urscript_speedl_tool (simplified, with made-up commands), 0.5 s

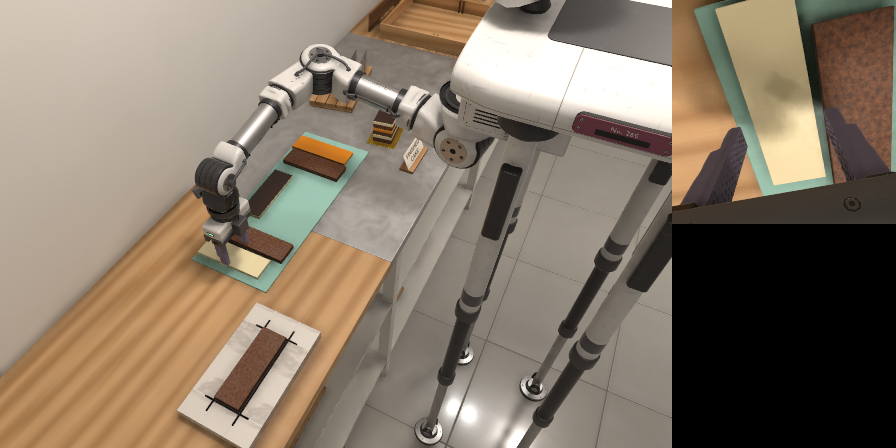R -257 936 770, 0 100 -1, 46 1 89, 64. Base. Camera 984, -2 74 67, 100 2 0

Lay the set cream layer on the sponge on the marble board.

speedl(in_tool([0.007, -0.006, 0.011, 0.00, 0.00, 0.00]), a=5)
rq_move(106)
set_base([0.000, 0.000, 0.000])
